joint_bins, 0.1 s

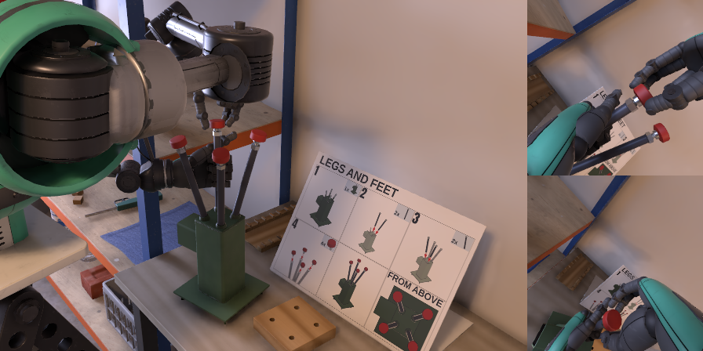R joints 83 -2 -92 68 53 -90 78, 514 85 393, -15 -14 -98, 98 -18 -12, 35, tips 14 21 125, 24 71 125, 7 72 125, -10 41 61, -21 40 55. L joints 27 36 -66 81 52 24 96, 507 18 317, 22 -96 16, -96 -20 19, 0, tips 64 -98 78, 23 -43 57, 5 -45 53, -12 -44 53, -28 -41 61. Torso joints 437. Base. Camera -283 -741 897, 66 58 -48, 66 -75 1

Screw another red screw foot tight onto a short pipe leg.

125 139 134 133 140 149 84 94 128 128 128 128 128 128 128 128 128 128 128 128 128 128 128 128 128 127 128 128 129 129 0 128 128 128 128 128 128 128 128 128 128 128 128 128 128 128 128 128 128 128
